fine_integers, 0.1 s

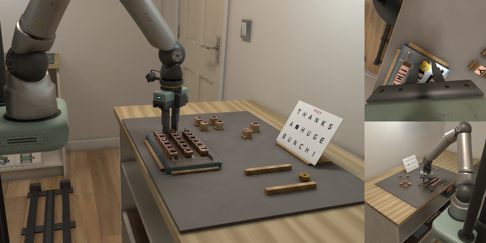R 435 -152 47, 0 0 -100, 81 58 0, 31. Base. Camera 140 -1156 411, 30 90 -31, 95 -30 3
43453,-15188,4717,14401,27919,-22,3111,0,0,0

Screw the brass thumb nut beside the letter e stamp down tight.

43455,-15184,4714,18922,25079,-23,11,2,9,0
